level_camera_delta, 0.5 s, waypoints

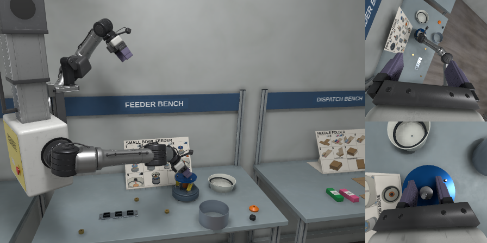R 40 773 1515, 64 76 14, 22 0 -97, 42. L -282 119 1484, 59 80 9, 41 -20 -89, 94. Base. Camera 922, 0 29 96, 100 -2 0

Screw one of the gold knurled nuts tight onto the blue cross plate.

R499481501500500500501 L500500500 B500500500
